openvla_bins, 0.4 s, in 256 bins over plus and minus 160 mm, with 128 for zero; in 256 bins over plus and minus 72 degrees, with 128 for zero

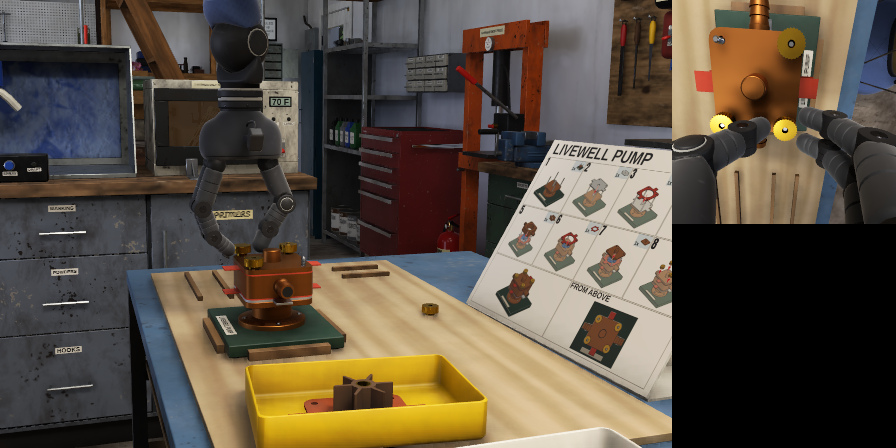R -129 21 1077, 0 99 16, -95 5 -30, 27, tips 0 -25 176, 15 24 178, -15 24 178. Base. Camera 331, 1 -99 -16

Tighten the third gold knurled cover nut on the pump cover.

127 128 130 129 55 116 46 128 128 128 128 128 128 128 128 128 128 128 128
